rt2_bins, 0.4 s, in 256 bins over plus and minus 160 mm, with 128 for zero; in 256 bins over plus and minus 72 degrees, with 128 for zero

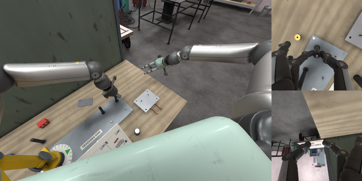R 678 -331 141, 63 24 -74, -34 94 2, 31, tips 0 -26 145, 23 102 129, 0 24 147, -23 102 129. L 518 19 92, 21 -13 -97, -62 -79 -3, 12, tips 0 16 144, 23 -78 145, 0 -13 146, -23 -78 145. Base. Camera 124 -22 698, 54 -16 -83, -28 -96 0

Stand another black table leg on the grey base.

0 128 128 128 128 128 128 191 128 128 128 128 128 128 128 128 128 128 128 128 128 128 120 128 128 128 255 128 133 131 128 129 128 128 119 133 128 129 128 128 128 128
